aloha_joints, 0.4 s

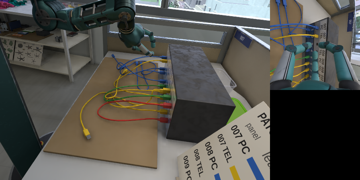R joints 47 -1 110 40 -108 10, 436 -174 179, 78 -9 -62, 29 -82 49, 24, tips 0 -20 153, 18 10 153, -18 10 152. Torso joints 762. Base. Camera -39 -687 442, 52 64 -57, 81 -59 7
[0.824, -0.017, 1.913, 0.703, -1.879, 0.172, 0.16, 0.000, -0.020, 0.153, 0.018, 0.010, 0.153, -0.018, 0.010, 0.152, 0.762, 0.000, 0.000, 0.000]

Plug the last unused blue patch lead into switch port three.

[0.533, 0.082, 1.823, 0.638, -1.924, 0.130, 0.17, 0.000, -0.020, 0.152, 0.018, 0.010, 0.153, -0.017, 0.011, 0.152, 0.762, 0.000, 0.000, 0.000]
